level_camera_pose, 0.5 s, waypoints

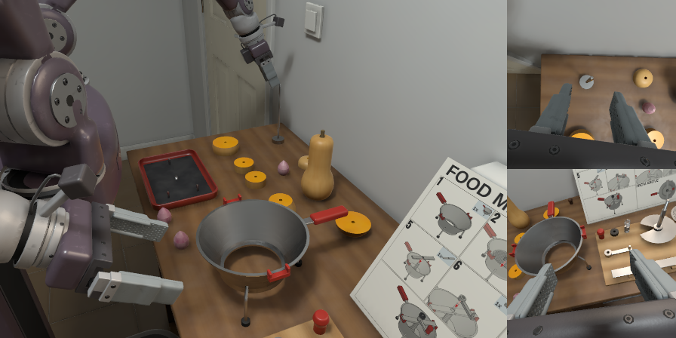R -113 340 342, 78 55 31, 34 5 -94, 94. L 52 362 1090, 41 91 10, 25 0 -97, 50. Base. Camera 574, 0 52 85, 100 0 0
R472585336578555531534505406094 L513591523541591510525500403050 B500500500

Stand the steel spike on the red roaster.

L517602524541590511525500403050
